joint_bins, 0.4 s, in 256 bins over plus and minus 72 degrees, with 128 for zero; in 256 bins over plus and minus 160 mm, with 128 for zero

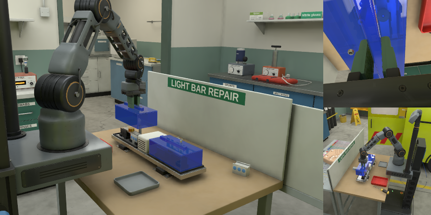R joints -30 28 104 0 47 119, 451 227 196, 0 0 -100, -100 -1 0, 16. Torso joints 581. Base. Camera -241 -951 513, 57 79 -23, 81 -58 2

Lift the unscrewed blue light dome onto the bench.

129 154 86 128 144 127 27 128 128 128 128
